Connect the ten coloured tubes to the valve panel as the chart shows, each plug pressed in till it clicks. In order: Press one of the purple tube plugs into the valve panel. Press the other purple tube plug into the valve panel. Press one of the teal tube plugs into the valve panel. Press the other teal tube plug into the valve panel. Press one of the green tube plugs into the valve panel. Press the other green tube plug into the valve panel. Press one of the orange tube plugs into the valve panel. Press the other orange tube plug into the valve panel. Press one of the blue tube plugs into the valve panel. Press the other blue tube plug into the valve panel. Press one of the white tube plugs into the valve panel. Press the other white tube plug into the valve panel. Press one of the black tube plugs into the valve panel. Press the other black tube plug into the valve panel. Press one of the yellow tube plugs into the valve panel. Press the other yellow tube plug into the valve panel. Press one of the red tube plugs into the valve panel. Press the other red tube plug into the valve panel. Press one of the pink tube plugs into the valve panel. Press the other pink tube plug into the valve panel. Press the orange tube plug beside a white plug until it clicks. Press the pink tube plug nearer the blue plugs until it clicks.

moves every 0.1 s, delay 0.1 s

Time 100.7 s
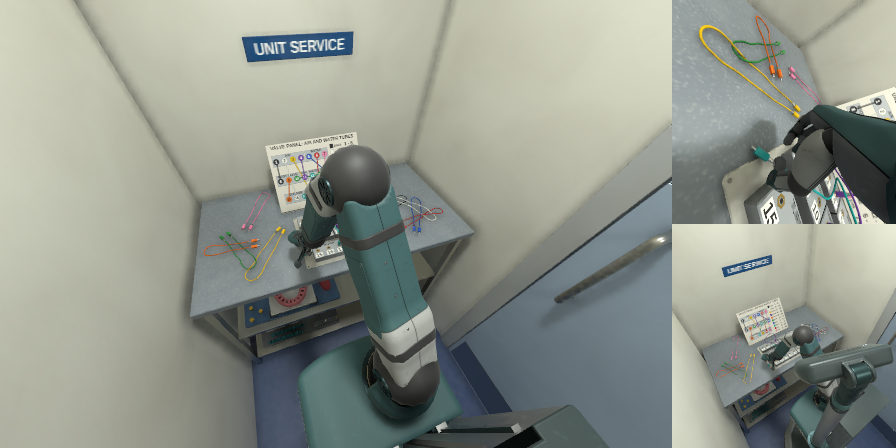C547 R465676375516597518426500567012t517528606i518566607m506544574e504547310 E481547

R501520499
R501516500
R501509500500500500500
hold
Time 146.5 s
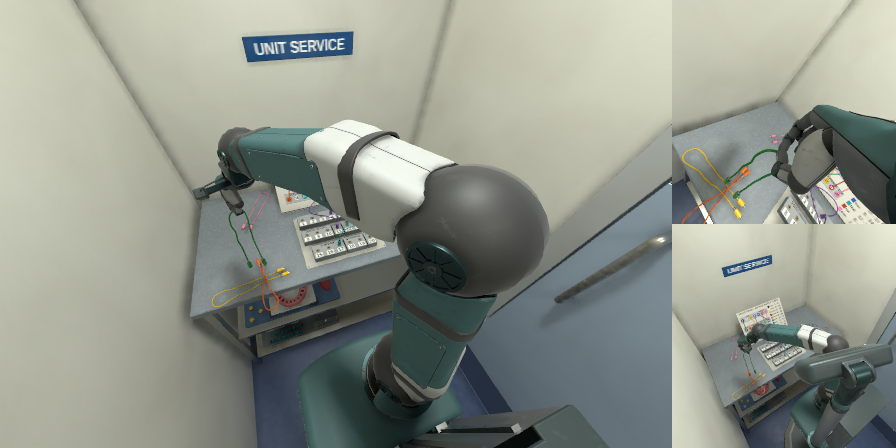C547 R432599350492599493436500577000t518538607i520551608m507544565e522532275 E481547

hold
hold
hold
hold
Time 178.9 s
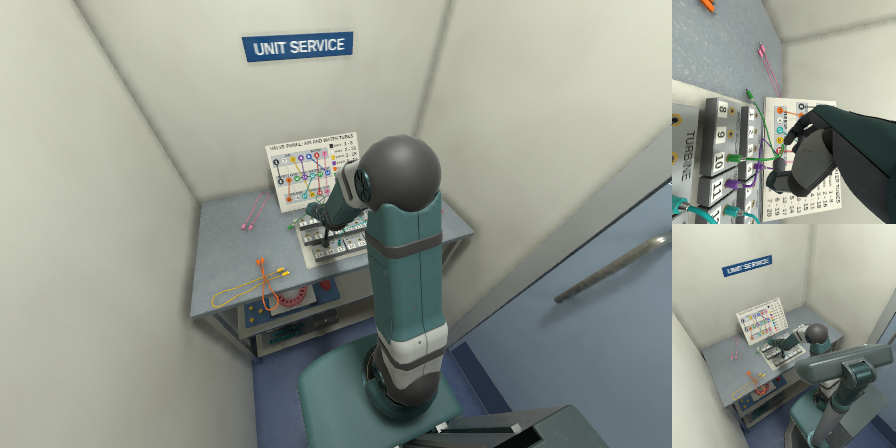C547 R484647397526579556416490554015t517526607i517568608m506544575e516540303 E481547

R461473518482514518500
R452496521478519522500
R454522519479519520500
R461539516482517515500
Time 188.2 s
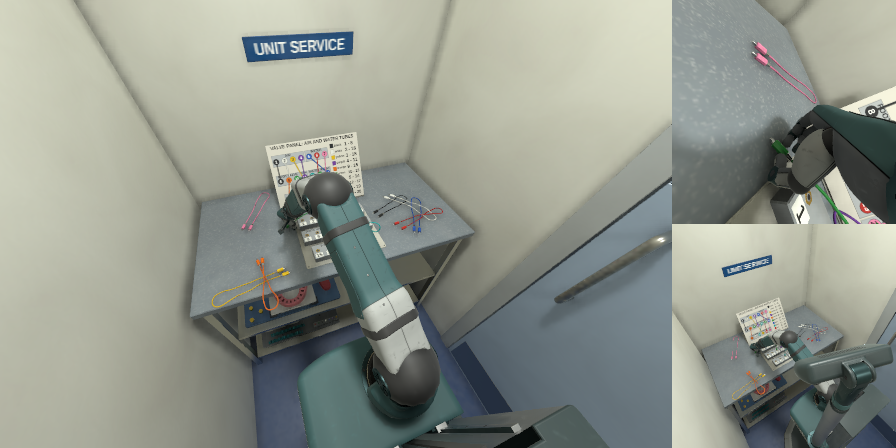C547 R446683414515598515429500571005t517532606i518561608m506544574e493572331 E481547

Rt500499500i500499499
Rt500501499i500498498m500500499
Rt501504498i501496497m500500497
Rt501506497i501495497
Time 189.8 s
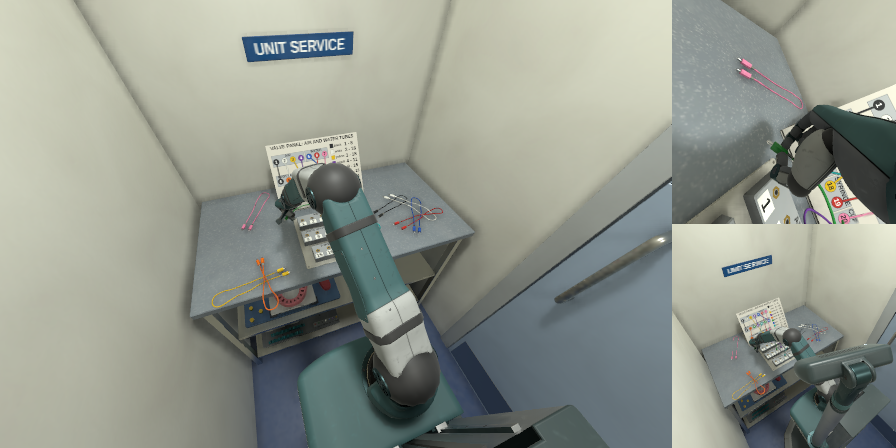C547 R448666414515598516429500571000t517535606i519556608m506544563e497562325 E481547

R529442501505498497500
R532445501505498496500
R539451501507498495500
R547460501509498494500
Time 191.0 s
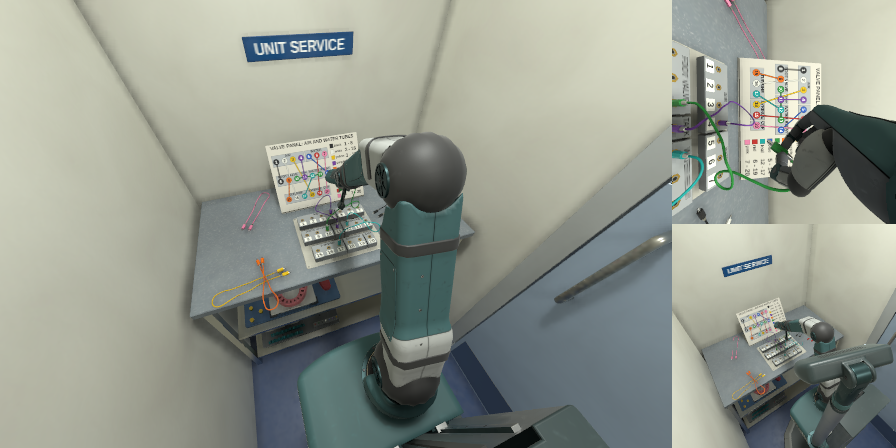C547 R507630416540576552423496564001t517535606i519556608m506545563e523539302 E481547

R537535502505501492500
R519545501
R508550500
R503549500
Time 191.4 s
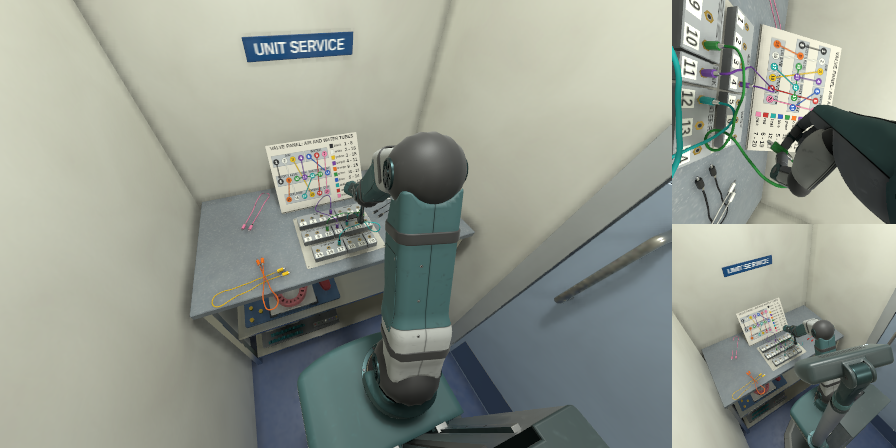C547 R522643417548567557424500565001t517535606i519556608m506545563e525542309 E481547

R501541500500500500500
R500530500
R500517499
hold
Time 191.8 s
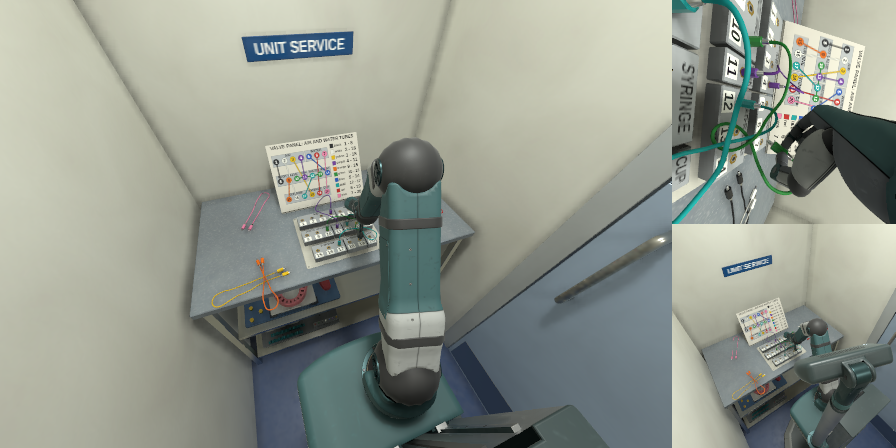C547 R523660417549566557424500565001t517535606i519556608m506545563e525550320 E481547

hold
hold
hold
R499509500
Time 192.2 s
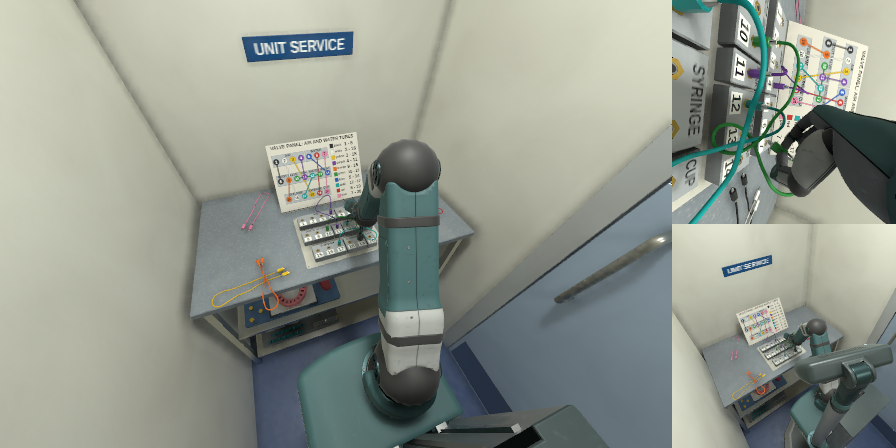C547 R523662417549566557424500565001t517535606i519556608m506545563e525550322 E481547

R498517499t502509496i502491495
R498521499t502508497i502492496
R499519498
R501514492t501508497
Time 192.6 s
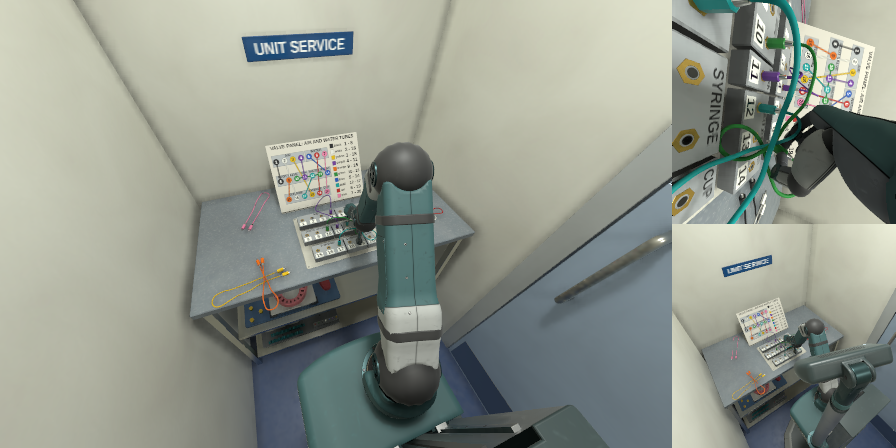C547 R523668417549567557424500565001t517535606i519556608m506545563e524553325 E481547

R504508487t501507497
R504502487i500492496
hold
R498500508
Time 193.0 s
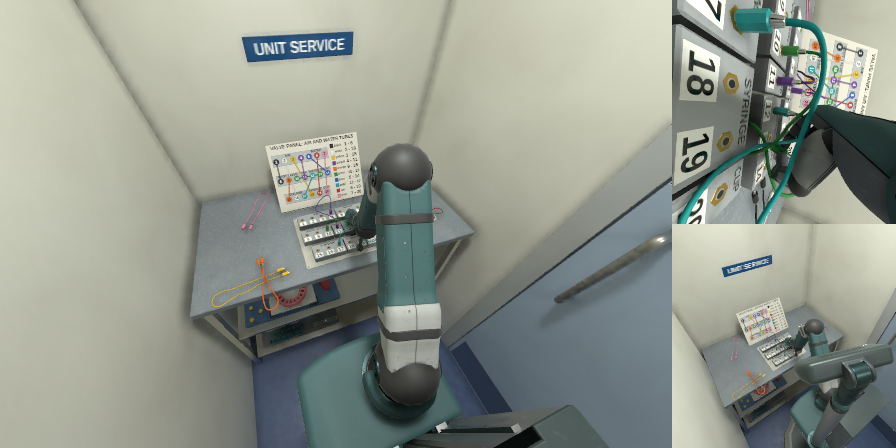C547 R524671412549567556424500565001t517535606i519556608m506545563e524554326 E481547

R494501520500499500500
R491501527500498500500
R490499526
R495498510
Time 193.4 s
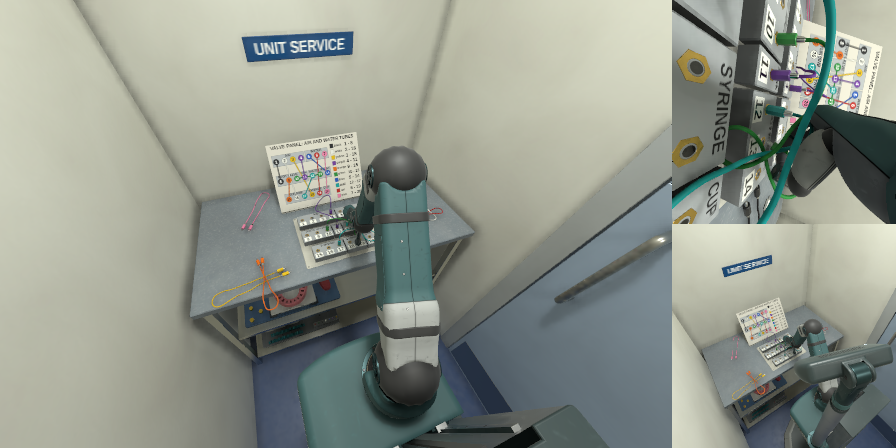C547 R521671420548566557424500564001t517535606i518556608m506545563e524557329 E481547

R501497494
R505496484
R506497484501501500500
R504499490
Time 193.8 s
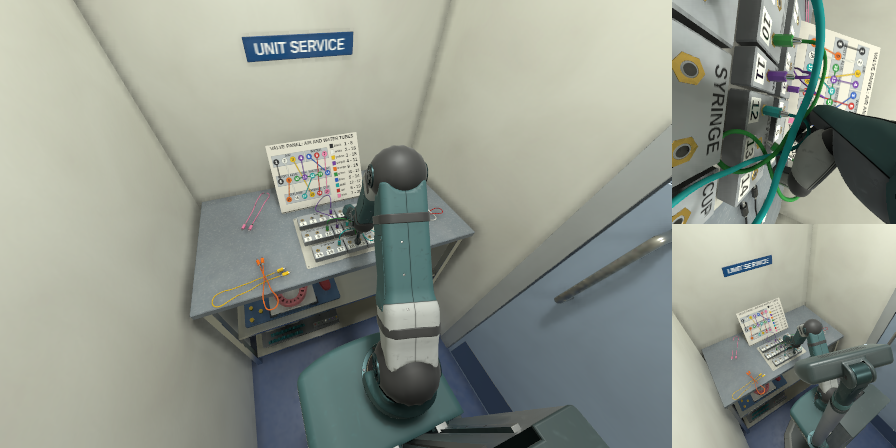C547 R522670418548566557424500565001t517535606i518556608m506545563e524556328 E481547

hold
hold
hold
R501502501497502503500
R501504501495504505500
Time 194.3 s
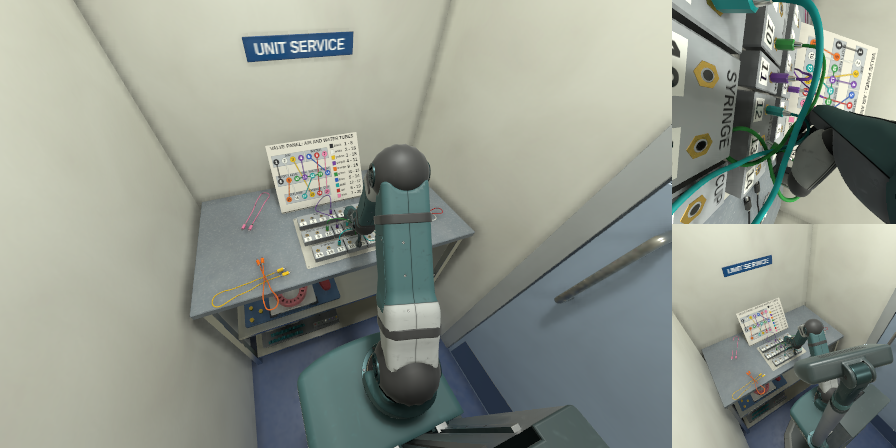C547 R522670417549566557424500565001t517535606i518556608m506545563e524555327 E481547

R501506501496503504500
R500507501498502502500
R500505500
hold
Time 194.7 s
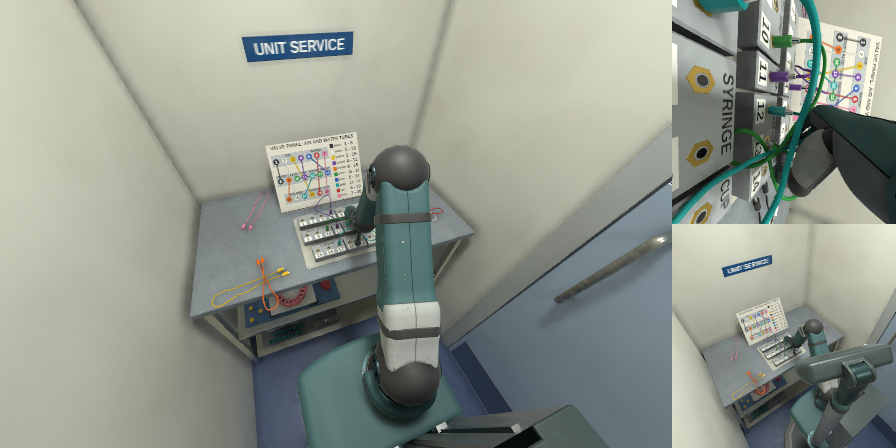C547 R523672417547571552427499568001t517535606i518556608m506545563e524556328 E481547

R498501498498501501500
R496500496497501503500
R495499495496502503500
R494500495496502503500
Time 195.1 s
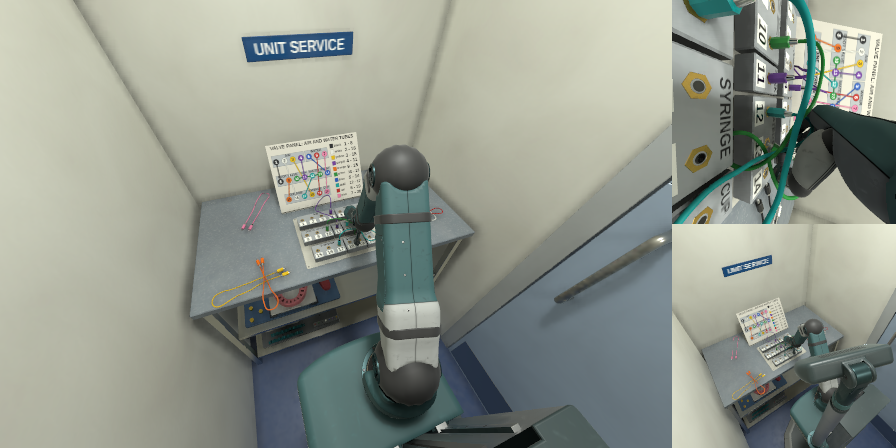C547 R522672417546573550428499569001t516535606i518556608m506545563e524556328 E481547

R495501496496502504500
R495501496496502503500
R496501497498501502500
hold
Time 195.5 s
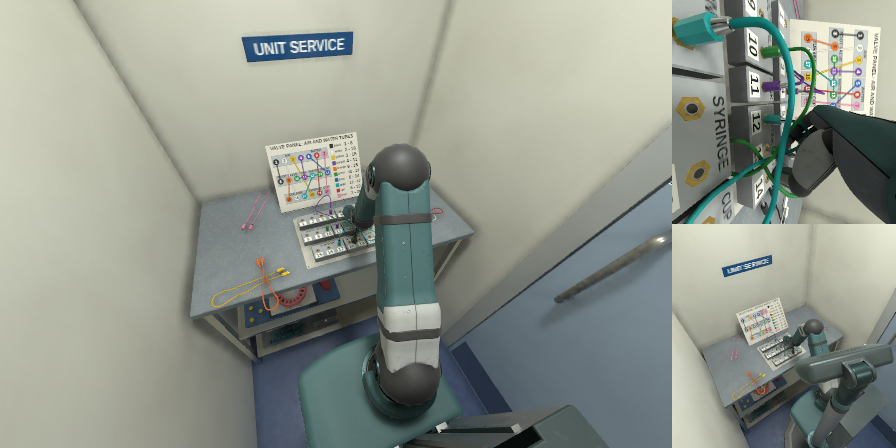C547 R520672415544578544430499571001t516535606i518556609m506545563e523554326 E481547

hold
R500501499
Rt503510496i502490494
R500501499501500501500t504517491i504484489m500500501
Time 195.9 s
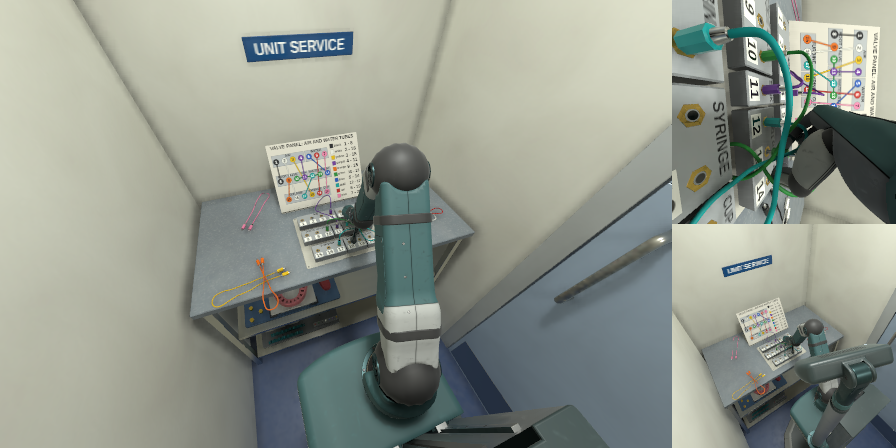C547 R519672415544579544430499571001t516534606i518556609m506545563e523554326 E481547

R500501498503501501500t504523486i505479484
R500502498503500501500i505478483
R500504499t505523485m500500499
R500506499
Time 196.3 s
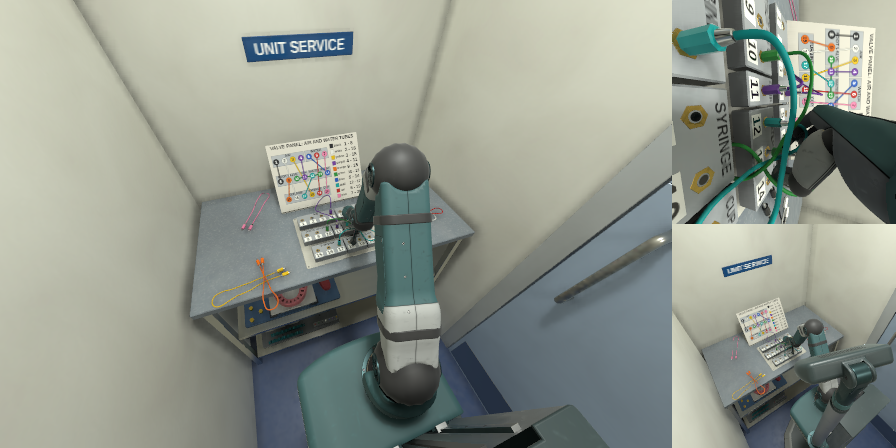C547 R519672414543578546430496572001t515535607i518557609m506545564e523554326 E481547

R500507498
R500509498
R501511498
R501512498
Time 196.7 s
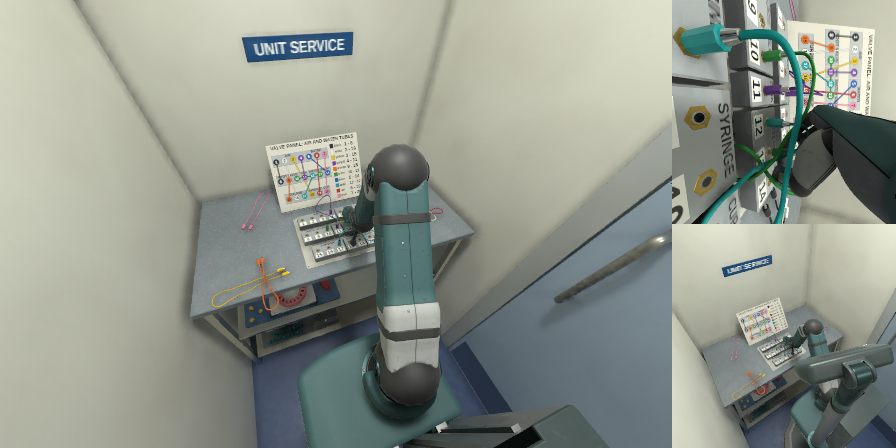C547 R519673415543577547430495572001t515535606i518557609m506545563e523555327 E481547

R501512498499500500500
hold
R501511499
hold
hold
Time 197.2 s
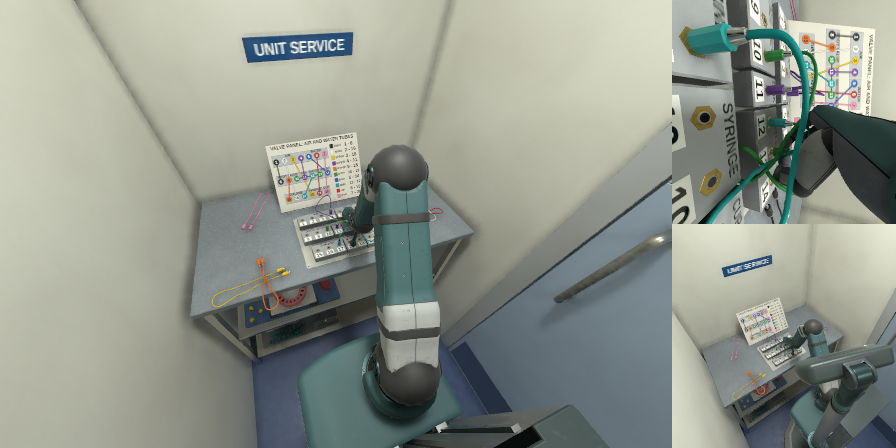C547 R519673415543577547431495572000t514536606i518557609m506545563e523556328 E481547

R501505499
R501498499
R501492499
R501488499
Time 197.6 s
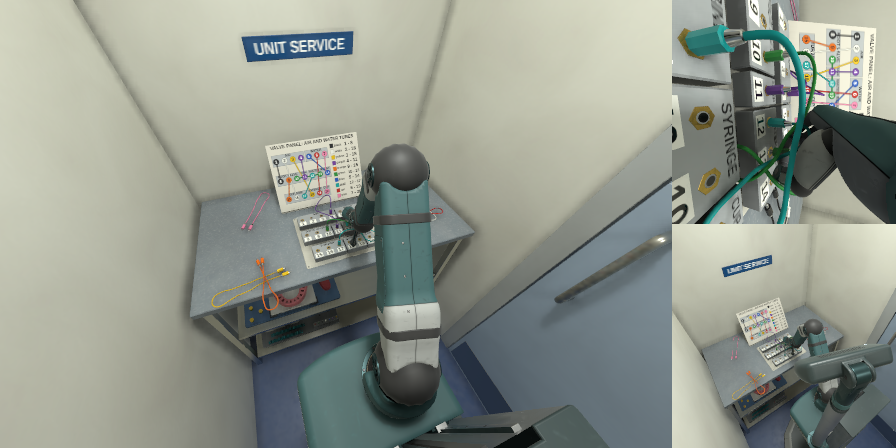C547 R520673414543578546431496572000t515536606i518557610m506545563e523555326 E481547

R500490499
R500496500
hold
hold
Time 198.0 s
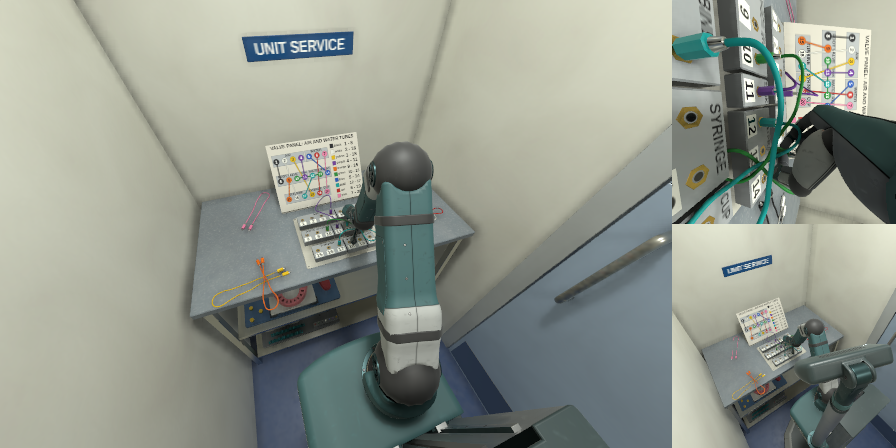C547 R520670414543578546430496572000t516536606i519556610m506545563e524553324 E481547

R504502495500501500500t505521486i505478483
R508503490t504518489i504482487
R510503483500501500500t503515492i503484490
R508501480500501500500t503513493i503486491
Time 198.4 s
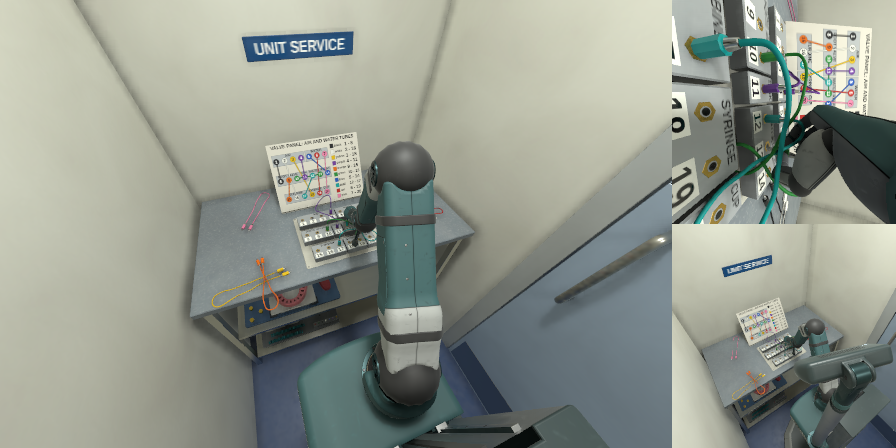C547 R522670411544578546431496573000t516535607i518556610m506545563e524552324 E481547

R502500496t503512494i503487492
R495500517500499500500t503511495i502488493
R491501528t503510495i503489493
R490500529500498500500i502490493
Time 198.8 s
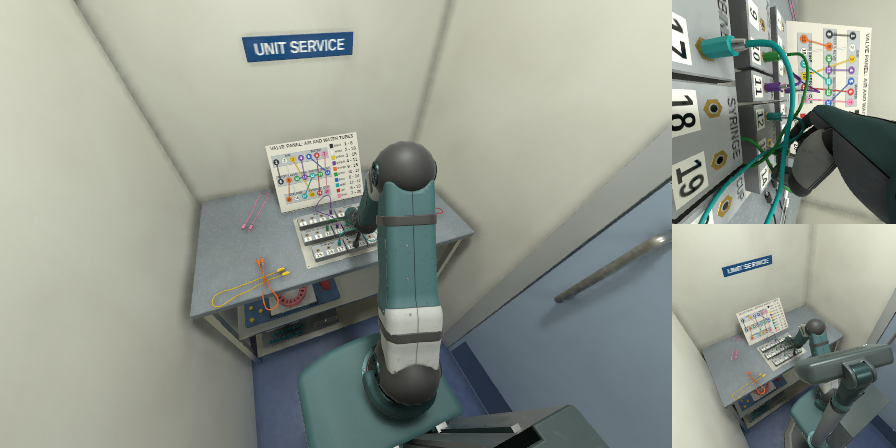C547 R522671412544578546431496573000t516535607i518556610m506545563e525552324 E481547

R491499525t502509495
R493499519i498491494
R498498504
R503497489i502491495
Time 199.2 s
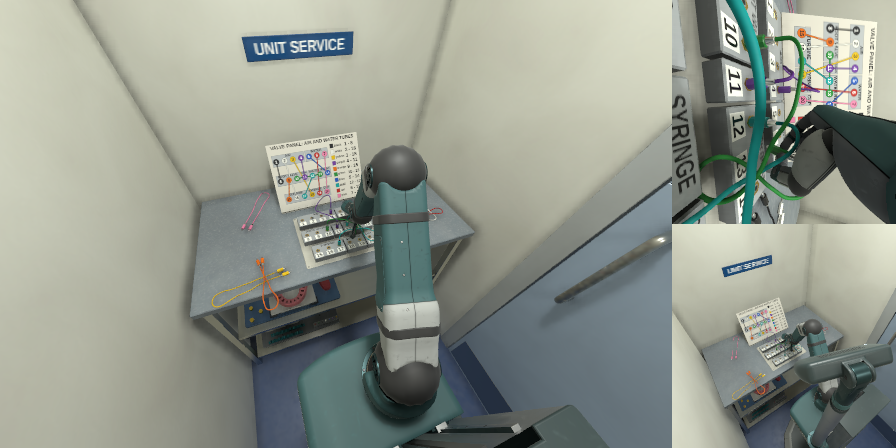C547 R519671421543578546430496572001t517535607i519556609m506545563e523556328 E481547

R506497481
R506497483500501500500t502509496
R504499490
hold
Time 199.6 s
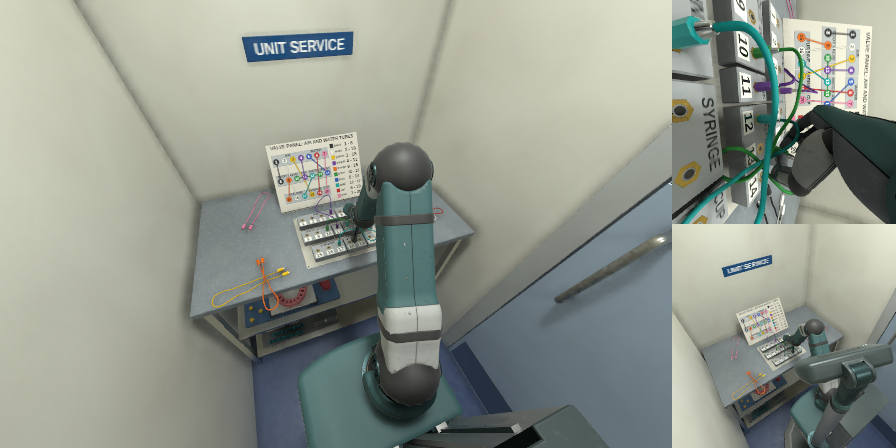C547 R521669415543578546431496572001t517535607i519556610m506545563e524553325 E481547

hold
R500500500
R500501499
R501503500497499499500
R501505500495499498500
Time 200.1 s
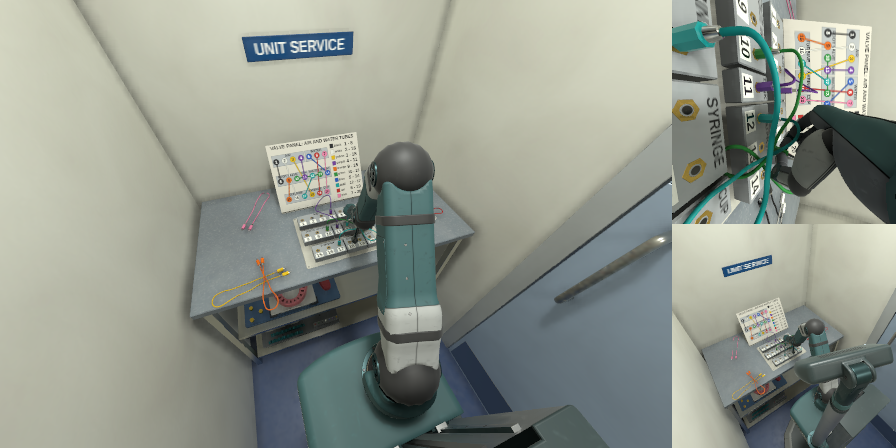C547 R521670414544578546431496572001t517535607i519556610m506545563e524553324 E481547

R501506501496499498500
R500507500
R498504500
R496501499500499500500
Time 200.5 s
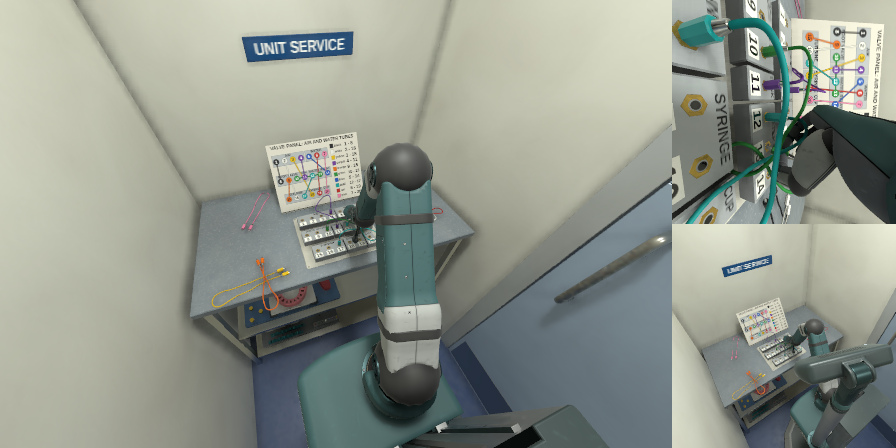C547 R521672415545579543430501571001t517535607i519556610m506545563e524554326 E481547

R495501499
R496501499
hold
hold
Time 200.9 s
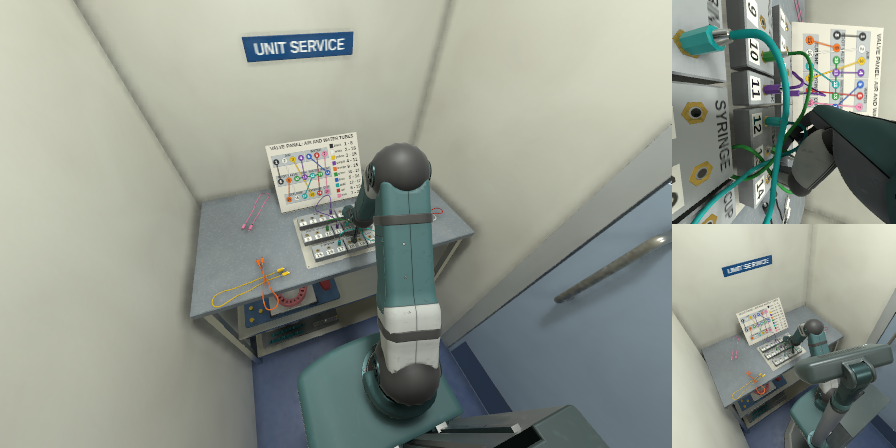C547 R520672414544579543429501571001t517535607i519556610m506545563e523554326 E481547

hold
R500496500
R500491500
R500491500500500500500
hold
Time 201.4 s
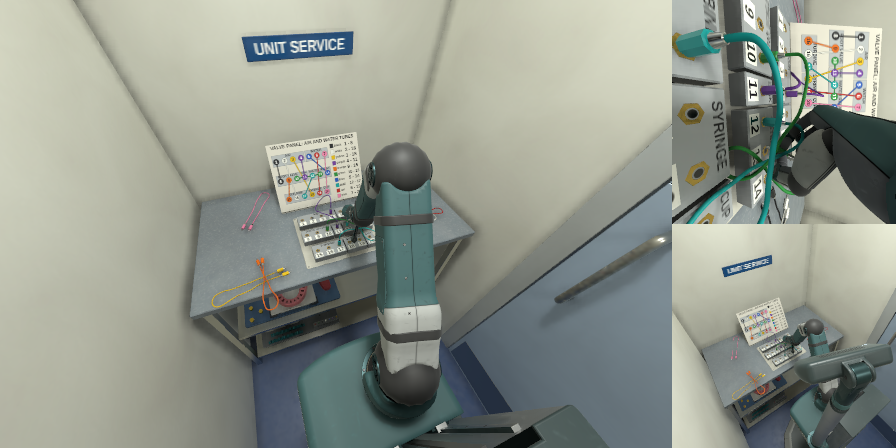C547 R520670414544579543429501571001t517535607i519556610m506545563e524553324 E481547

hold
hold
R504502501500501500500
R508504500
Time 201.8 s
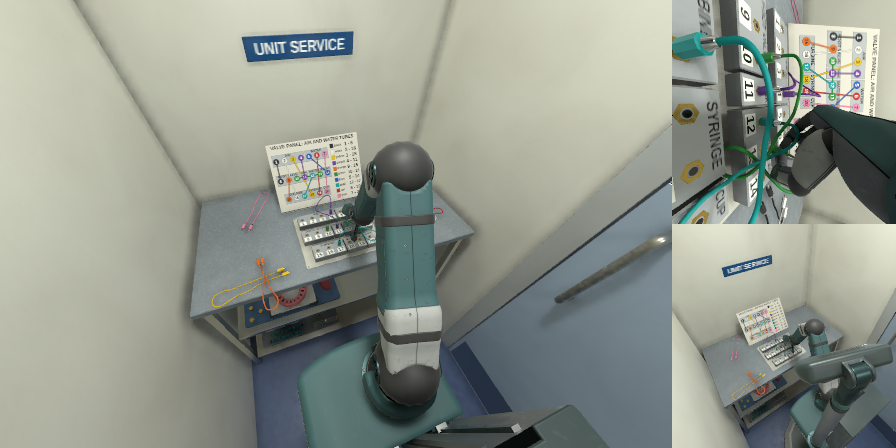C547 R520669414544579543429501571001t517535607i519556610m506545563e524552324 E481547

R509504491500502500500
R508502482
R505500485
R502500496
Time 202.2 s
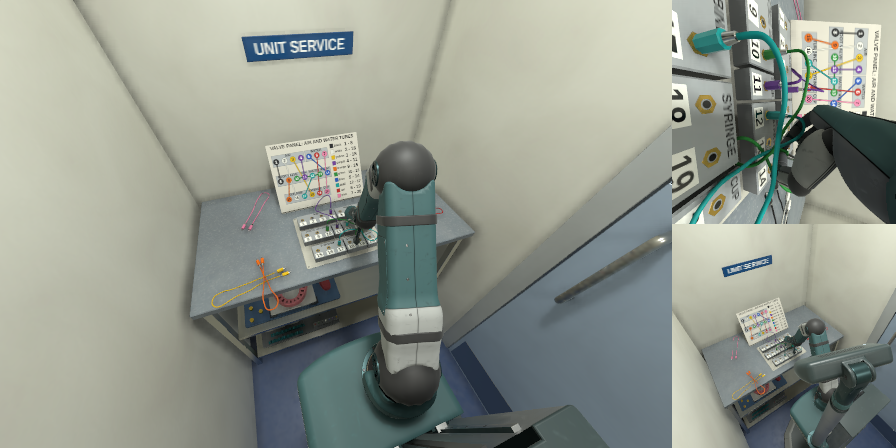C547 R523671411545579542431501572001t517535607i519556610m506545563e525552323 E481547

R497500511
R493500521500499500500
R491500526
R491500526500499500500
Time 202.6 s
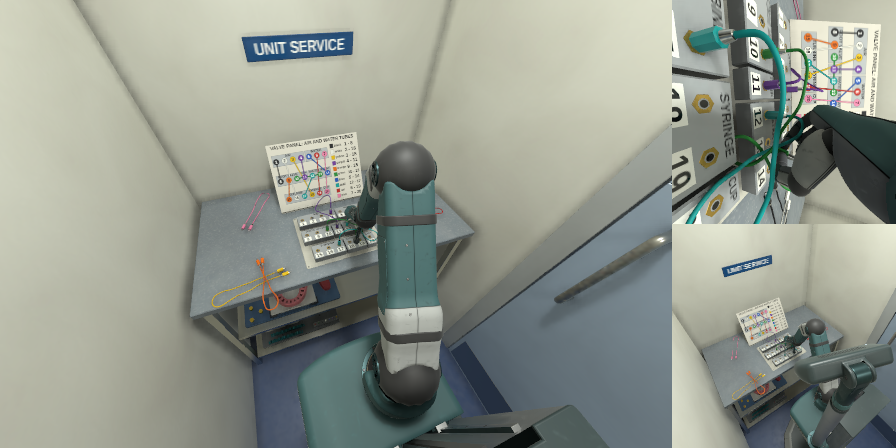C547 R522670414545579542430501572001t517535607i519556610m506545563e524553325 E481547

R493499520500499500500
R496499511
R500498498
R503497487
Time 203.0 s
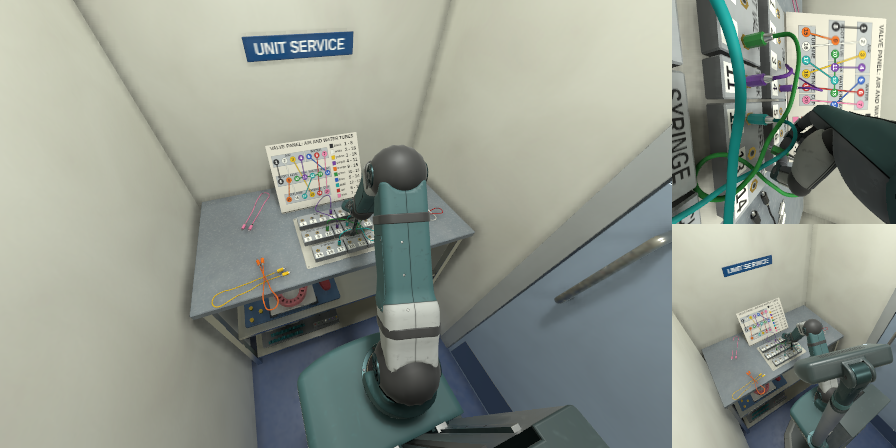C547 R519670422544579542429501571001t517535607i519556610m506545563e523556328 E481547

R505497482
R506498484500501500500
R504499490
hold
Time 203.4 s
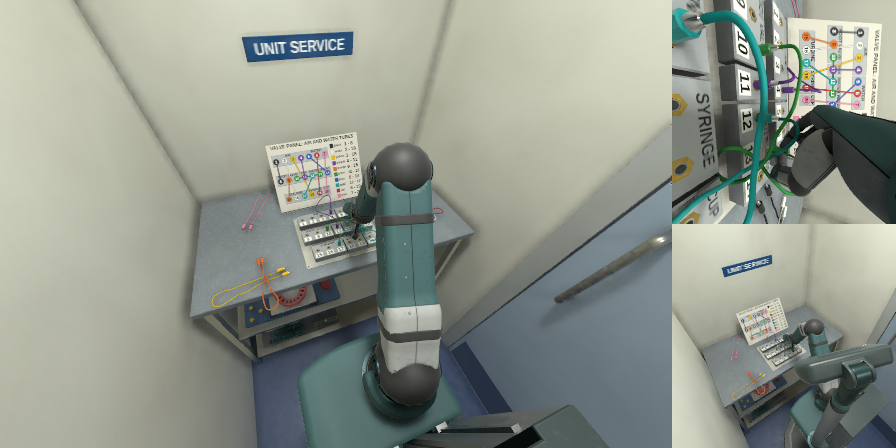C547 R521669416545579542430501571001t517535607i519556610m506545563e524553325 E481547

hold
hold
R502503502506500501500
R502506504511501501500
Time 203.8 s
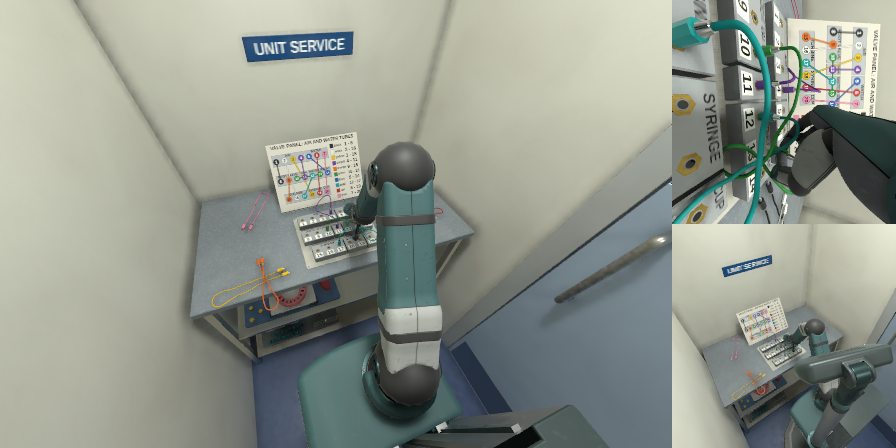C547 R521669415545579542430501572001t517535607i519556610m506545563e524553324 E481547

R502508503509500501500
R501508501504500500500
hold
hold
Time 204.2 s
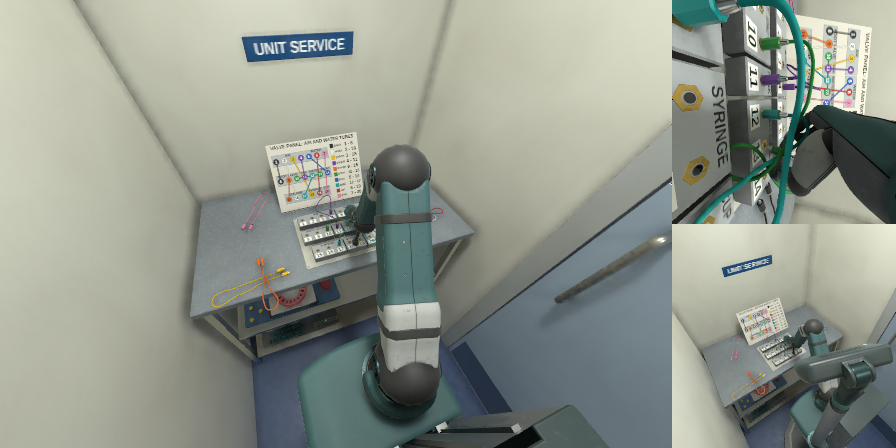C547 R522672416544574550431493572001t517535607i519556610m506545563e524556328 E481547

R498502498
R496501496500499500500
R495501495
R496500496500499500500
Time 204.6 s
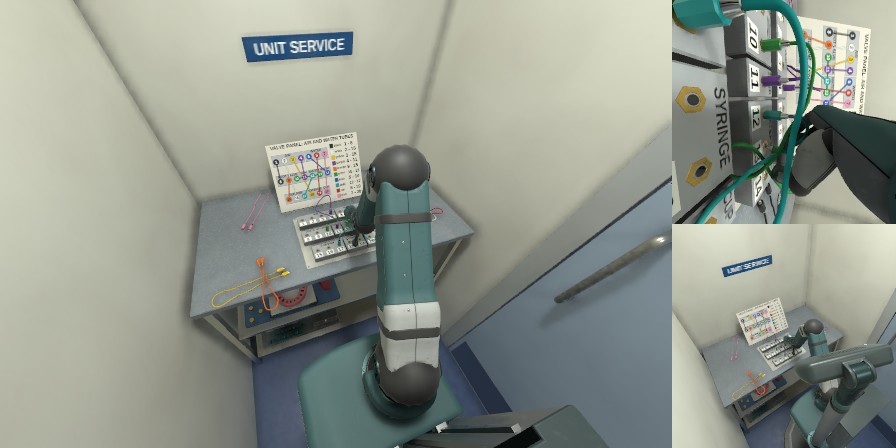C547 R521672416544574551430492571001t517535607i519556610m506545563e524556328 E481547

R496500496
R496501496
R497501496
R498501498
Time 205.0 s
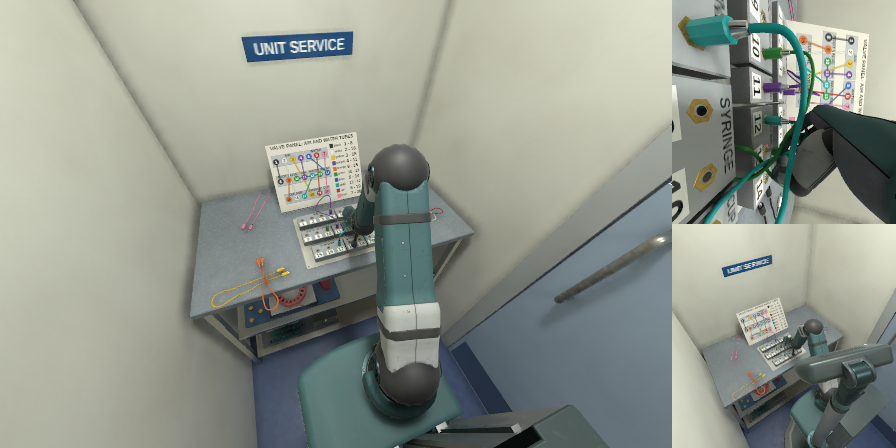C547 R520672414543574552430492571001t516535607i519556610m506545563e523555327 E481547

hold
hold
R499501499501500500500t503511494i502489493m500500501
Rt504518490i503483488m500500502
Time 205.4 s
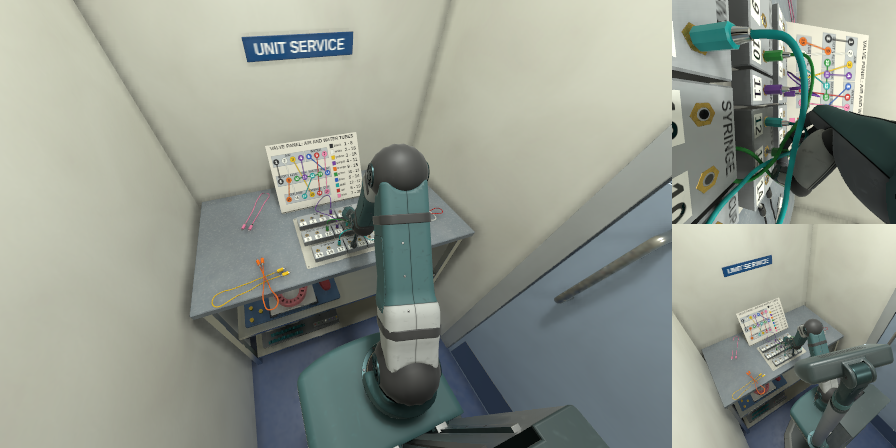C547 R519672414543574552429492570001t516535607i519556610m506545563e523555327 E481547

R500502498501500500500t504524484i503478482m500500501
R501503498t505524484
R501505499i504477482m500500499
R500507500
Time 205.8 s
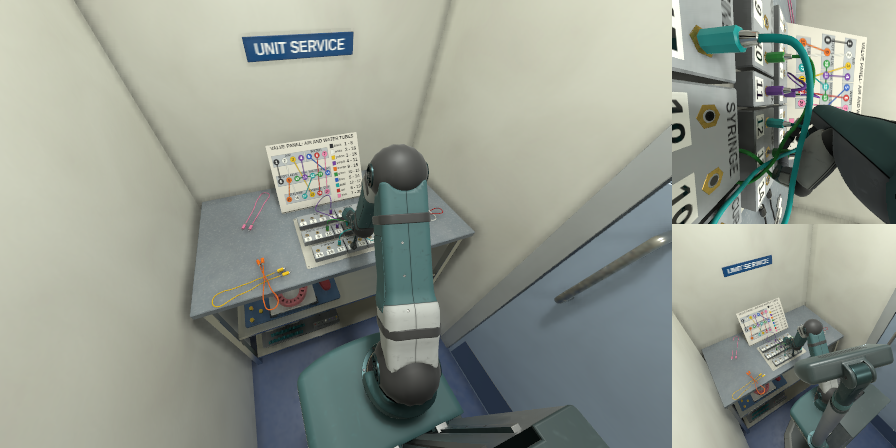C547 R519672414543573553429491570000t515535607i519556610m506545564e523555327 E481547

R500508500
R500509500
R501510500
R501511500
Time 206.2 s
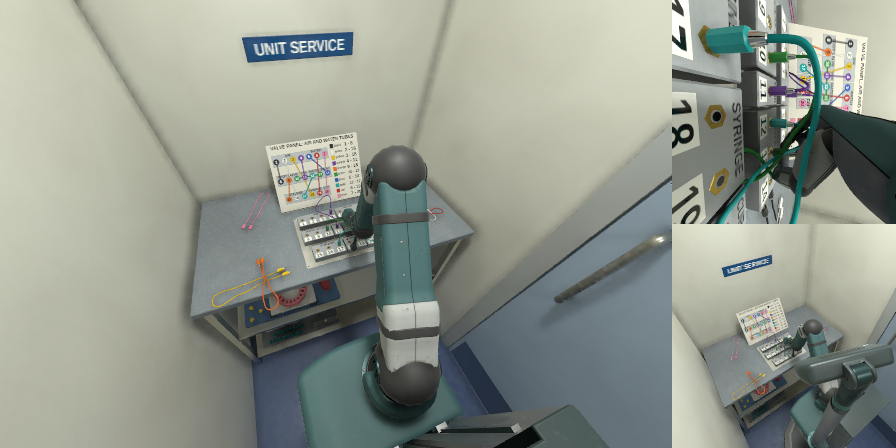C547 R519673414543573553429490570000t515536607i518557610m506545563e523556328 E481547

R501510500
hold
hold
R501504499
